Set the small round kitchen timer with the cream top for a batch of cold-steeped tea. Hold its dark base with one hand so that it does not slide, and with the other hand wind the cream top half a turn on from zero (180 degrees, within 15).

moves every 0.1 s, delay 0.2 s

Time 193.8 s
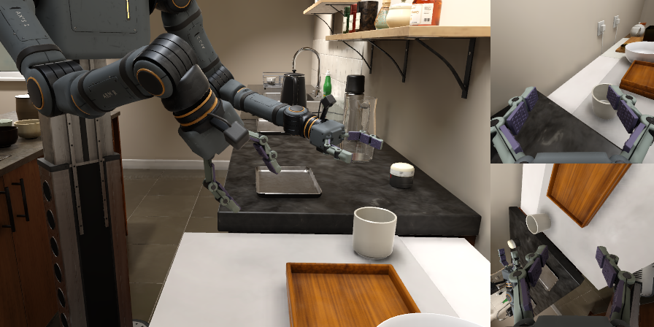C516 R503552403551581529428558463078e415519442 L574559481566518427425510435105e480528577

L538516570501462508500
L535520567501462510500
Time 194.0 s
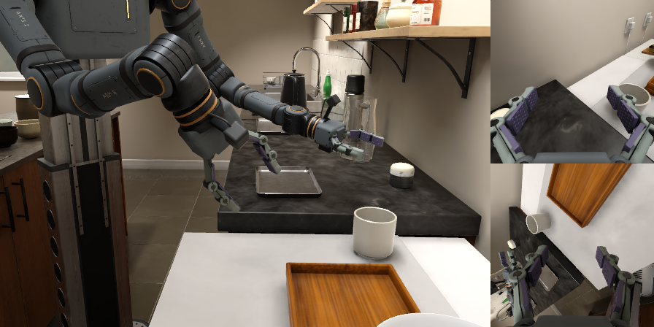C516 R503552403551581529428558463078e415519441 L581560492579520441439507421106e480526581

L530522560501463513500
L525524551501464515500
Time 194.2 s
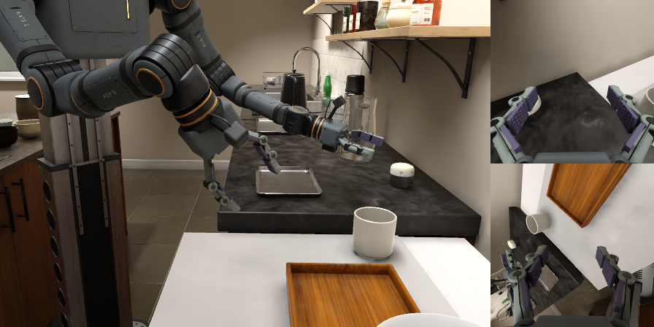C516 R503552403551581529428558463078e415519441 L587563504588524459456505410106e481525581

L516524536500469516500
L510522523499475515500
